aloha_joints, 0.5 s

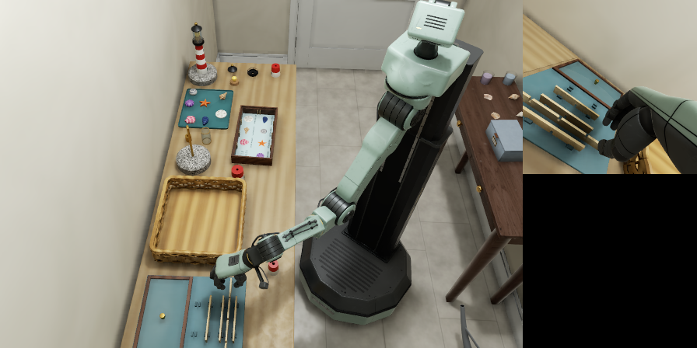R joints 7 29 85 -27 -83 40, 737 -169 96, 4 -5 -100, 62 -78 7, 29, tips 20 30 149, 30 76 150, 8 79 150, -13 49 80. Torso joints 633. Base. Camera 1151 342 1522, -47 -41 -79, -65 76 0
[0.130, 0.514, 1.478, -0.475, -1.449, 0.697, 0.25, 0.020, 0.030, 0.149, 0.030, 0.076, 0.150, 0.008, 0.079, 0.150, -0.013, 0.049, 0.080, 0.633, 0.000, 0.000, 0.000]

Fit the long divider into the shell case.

[0.131, 0.507, 1.427, -0.478, -1.404, 0.723, 0.12, 0.020, 0.039, 0.148, 0.031, 0.072, 0.150, 0.008, 0.073, 0.149, -0.013, 0.049, 0.079, 0.633, 0.000, 0.000, 0.000]
